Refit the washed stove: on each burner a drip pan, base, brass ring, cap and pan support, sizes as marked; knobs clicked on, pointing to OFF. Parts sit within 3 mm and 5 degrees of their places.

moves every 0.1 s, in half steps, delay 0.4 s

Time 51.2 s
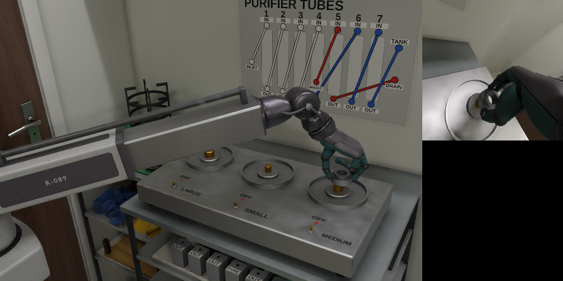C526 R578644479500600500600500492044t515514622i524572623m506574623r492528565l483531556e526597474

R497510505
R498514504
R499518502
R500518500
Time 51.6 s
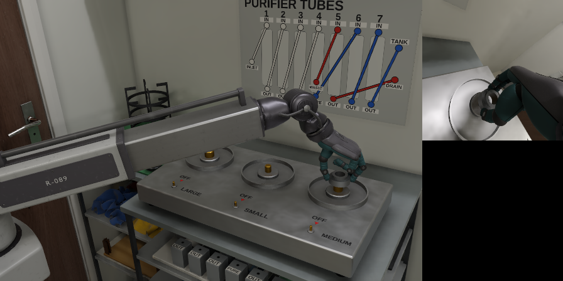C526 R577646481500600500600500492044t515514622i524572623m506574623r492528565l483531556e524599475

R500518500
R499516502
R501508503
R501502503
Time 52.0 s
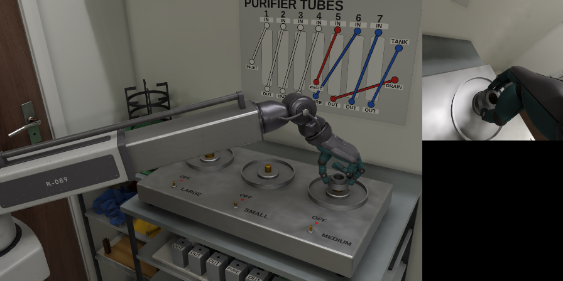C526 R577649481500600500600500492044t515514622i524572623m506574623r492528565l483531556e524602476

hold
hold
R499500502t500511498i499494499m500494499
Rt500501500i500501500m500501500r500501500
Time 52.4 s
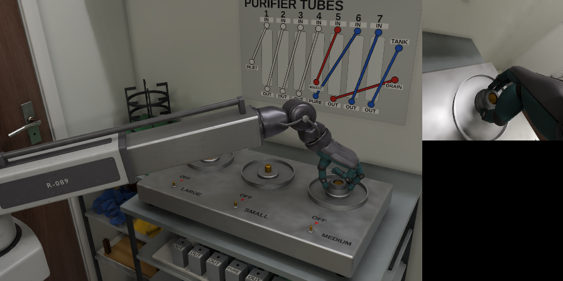C526 R577651481500600500600500492045t515514622i524573623m506575623r492528565l483531556e524604476

R499498502t500499500r500501500
R502494501t500499500r500499500
R502480501t500499500i499500500m500500499r500499500
R498462504500498500500t500499500i500501500m500501500
R487450520500494500500t500495500i500505500m500505500
R476450539500490500500t500493499i500511500m500510500r499501505l500500502
R460460565500484500500t500492500i500513500m500512500r500501506l500500508
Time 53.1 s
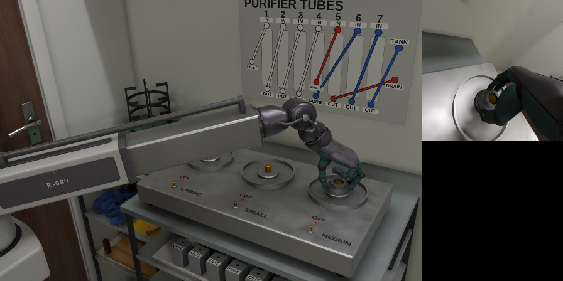C526 R577650481500600500600500492048t515512622i524574623m506576623r492528565l483531556e524602476

R447476585500478500500t500493500i500512500m500511500r500500506l500499509
R440488593500476500500t500496500r500501504l499501510
R440494595500476500500t500499500m500503500r500501503
R440500595500476500500t500501500r500501503
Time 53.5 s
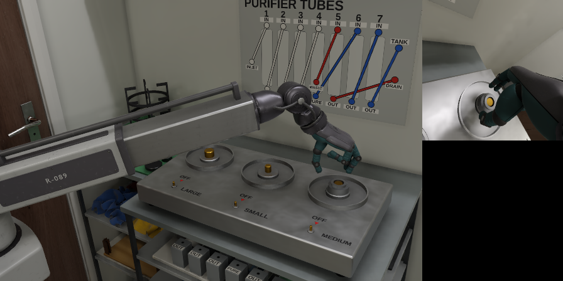C526 R572640489500600500600500499064t515506622i524584623m506585623r492529569l483531559e520594480

R439504592500474500500r499501503
R437506591502474501500l500501502
R435508590502476501500r499501502
R434510587502476501500r500501501l501501502
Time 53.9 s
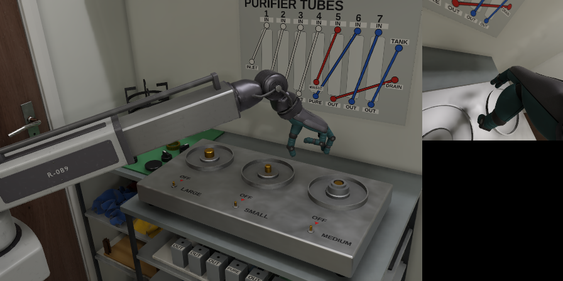C526 R559638509500600500598500517073t515503622i524591623m507592623r492530575l482531568e508592493

R431510585502474501500
R429510584500474500500
R427510583500476500500
R427512581501476503500
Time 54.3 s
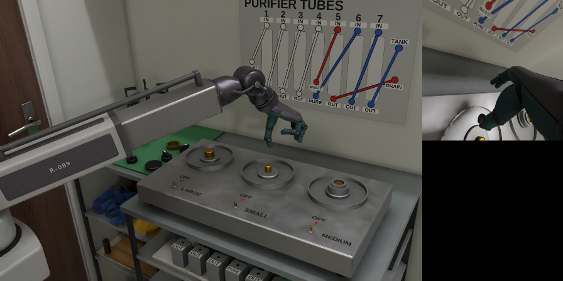C526 R543640530500600500593500538073t515503622i524591623m507592623r491531578l482532570e497594505

R426512578501474503500
R422510576502474501500
R419510574502476501500
R418510572500476500500
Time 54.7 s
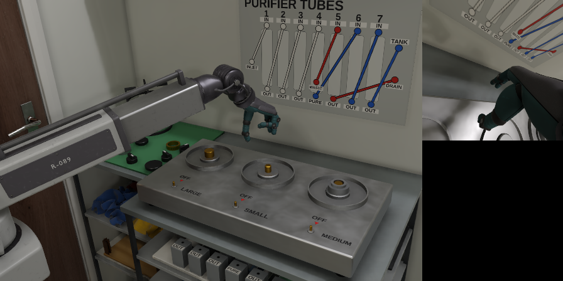C526 R529642546500600500585500552073t515503622i524591623m507592623r491531578l482532571e486596516

R416510571500474500500
R415512568501474503500
R415512565501476503500
R413514564502476501500
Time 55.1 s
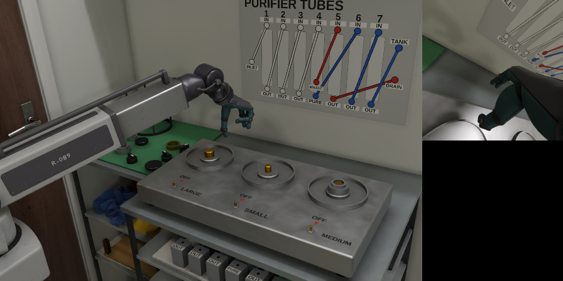C526 R512644562501600500574500567073t515503622i524591623m507592623r491531578l482532571e473598526

R411516563502476501500
R411518559500476500500
R411518559499476502500
R411522559501476503500
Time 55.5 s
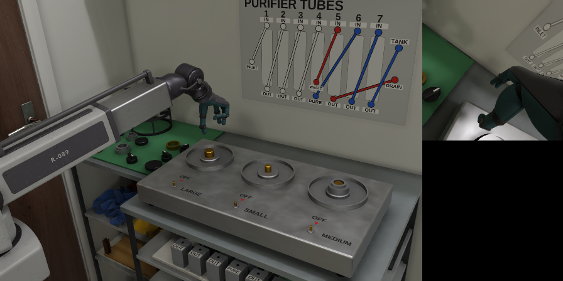C526 R490647578501600500558500581073t515503622i524591623m507592623r491531578l482532571e460600536

R413530555502476501500
R424540548502478501500
R438546539500484500500
R465542522499490502500
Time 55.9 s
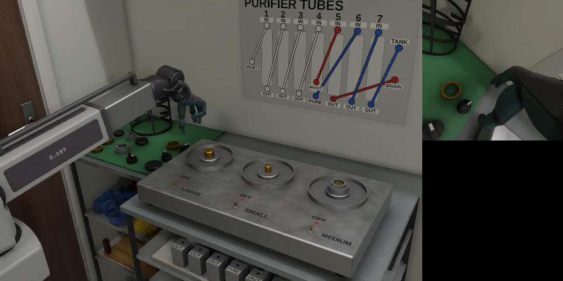C526 R473651590500600500545500589073t515503622i524591623m507592623r491531578l482532571e447604544

R488532509
R500516500
R503506499
R503502499
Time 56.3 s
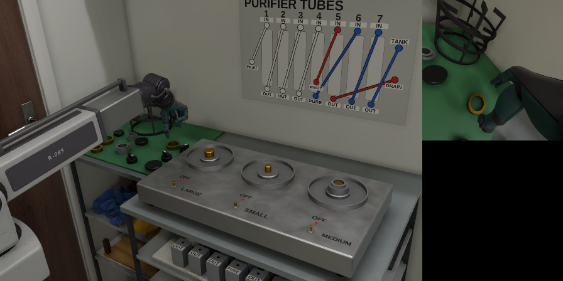C526 R459660598501600499533500594073t515503622i524591623m507592623r491531578l482532571e439612550

hold
hold
hold
hold
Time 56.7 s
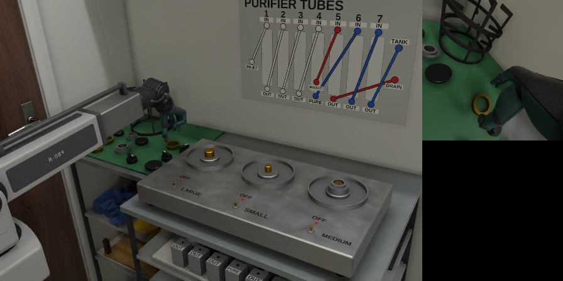C526 R459662598500600500533500594073t515503622i524591623m507592623r491531578l482532571e439613551

hold
R503500499
R504500497
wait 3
R501512498t500504500i500497501m500497500
R503524495t500507500i500493501m500493500
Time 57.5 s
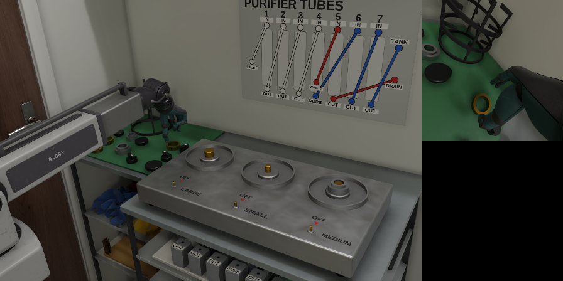C526 R459662598500600500533500594073t515503622i524591623m507592623r491531578l482532571e439613550

R503534495t500510500i500490500m500490500
R502540496t500510500i500491500m500489500
R501534498t500508500i500492500m500489500
R502522501t500506500i500497500m500495500
Rt500493500i500496500m500496500
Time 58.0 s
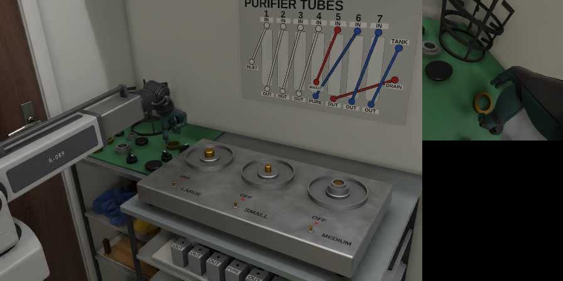C526 R460666597500600500533500594064t515508622i524586623m507587623r491531578l482532571e439617550

Rt500498499i500496499
Rt500508498i499493499m500494498r500499497l501500498
Rt501517497i499490499m500491497r500499496l501499496
Rt501519497i499490499m499491497r500499496l502499496
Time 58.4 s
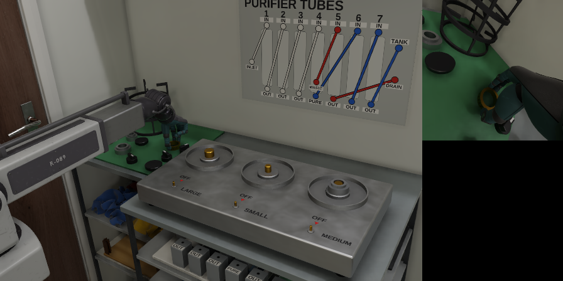C526 R460672597500600500533500594048t515514623i524578623m506577623r491531578l482532571e439621549

Rt501519496i499487498m499488497r500499496l502499496
R501498498r500499496l502499496
R501482498r500499496l501499496
R503460499t501519496r500499496l501499496
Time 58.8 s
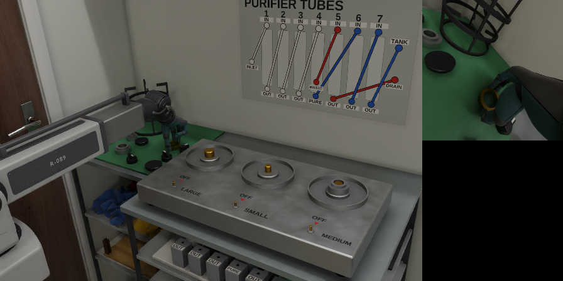C526 R460672597500600500533500594045t516514622i524574623m507575622r492531576l482532568e439622549

R507432495500502500500r500499496l501500496
R513410489500504500500r500499496
R524402477500508500500r500499496l500500498
R536402467500510500500r500499496l500500498
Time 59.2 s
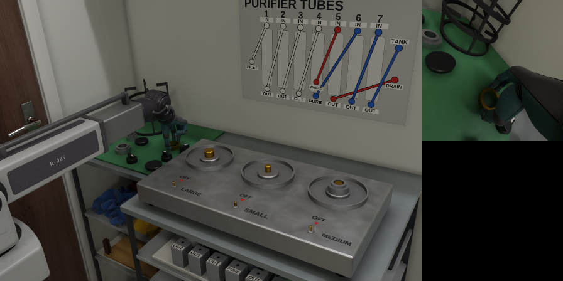C526 R460669597500600500533500594045t515514622i524574623m506574623r492529572l484530562e439618549

R547412455500514500500
R557426445500518500500
R566440438500520500500r500500497l500501500
R573452433500522500500
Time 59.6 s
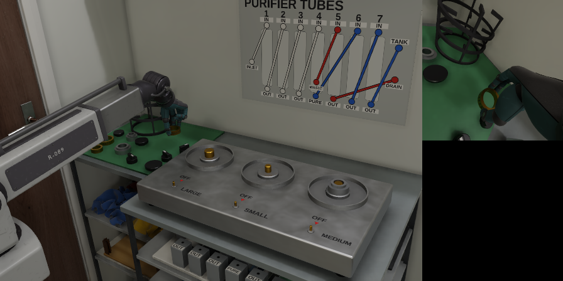C526 R463650593500600500537500593045t515514622i524573623m506574623r492528568l484530559e442601546

R576466427500524500500
R578476424500524500500
R580484423498524499500
R580488423498526499500
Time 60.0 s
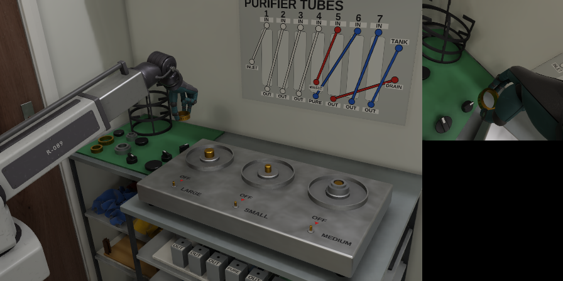C526 R478634579500600500551500586045t515514622i524573623m506574623r492528565l483531557e450590535

R579494425498526499500
R580498423500526500500
R580500423500526500500
R580500423498526499500
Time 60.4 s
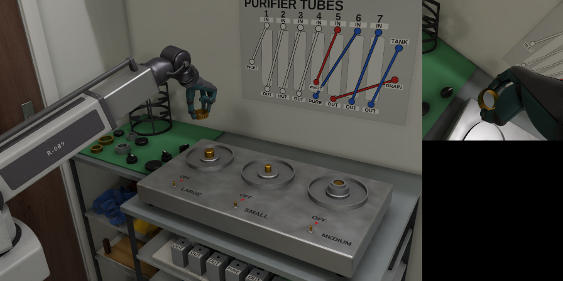C526 R493630564500600500564500577045t515514622i524573623m506574623r492528565l483531557e460586524

R580498423498524499500
R579498425498524499500
R579500425498526499500
R580500423499526497500
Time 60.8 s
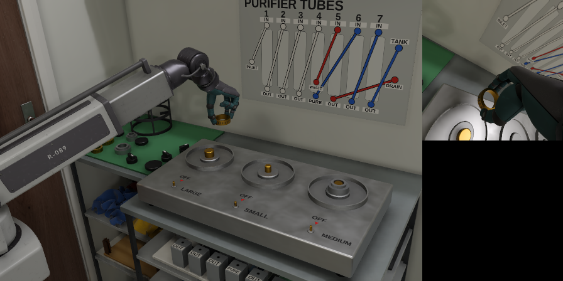C526 R510630547499600501578500563045t515514622i524573623m506574623r492528565l483531557e472586512

R579500422499526497500
R578500424498524499500
R579500425500524500500
R579500425500526500500
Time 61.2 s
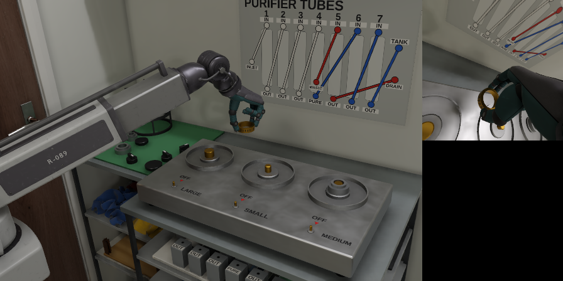C526 R527630530499600500588500547045t515514622i524573623m506574623r492528565l483531557e484586502

R578502424498526499500
R578504424498526499500
R579506425498526499500
R579508427498524499500
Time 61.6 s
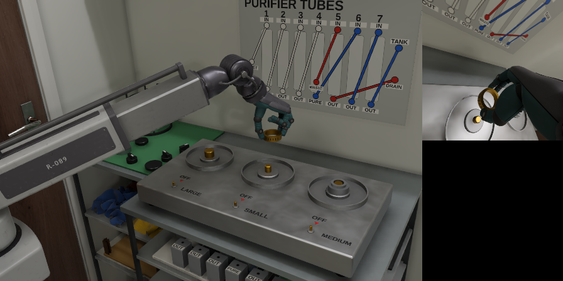C526 R544629513500600501595500530045t515514622i524573623m506574623r492528565l483531557e497585492

R579512427498524499500t500520496m500490498r500501498
R576520427498524499500
R565534440498520499500
R547542455499516497500
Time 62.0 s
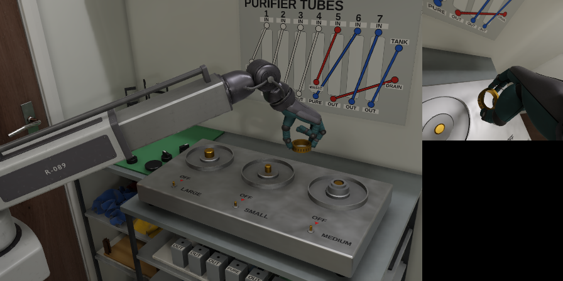C526 R561631496499600501599500511045t515514622i524573623m506574623r492528565l483531557e512586482

R527540476
R508532493500504500500
R499518502
hold
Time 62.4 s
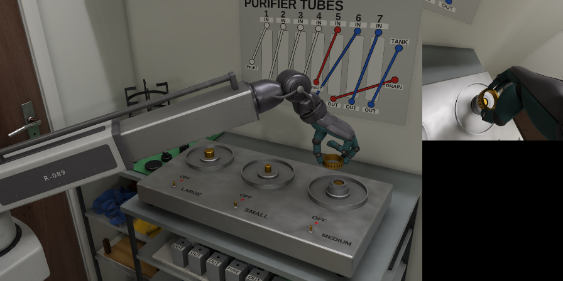C526 R576636481499600500600501495045t514514622i524573623m506574623r492529564l483531557e525592475

hold
Rt503520495m500489497
hold
hold
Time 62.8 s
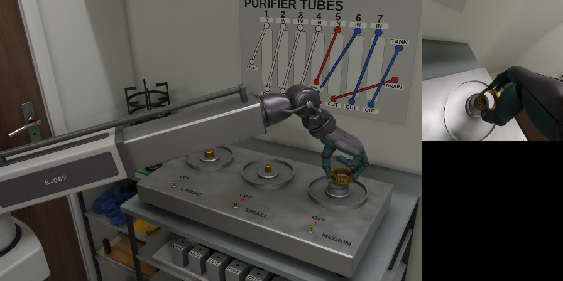C526 R578642479500600501600500492045t514514622i524573623m506574623r492529564l483531557e526596474

R498498504
R497498505
hold
hold
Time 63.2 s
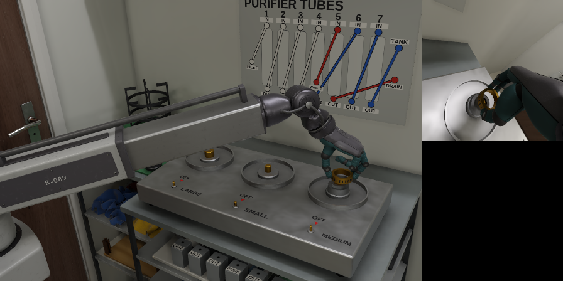C526 R578642479500600500600500492045t515514622i524574623m506574623r492529564l483531557e526596474

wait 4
R498506504
R495512504
R495512504
R495508504
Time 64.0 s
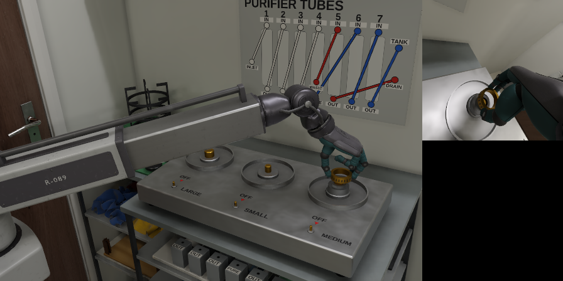C526 R578642480500600500600500492045t515514622i524574623m506574623r492529564l483531557e525596474

R498508504
R500508500
R500508500
R499508502
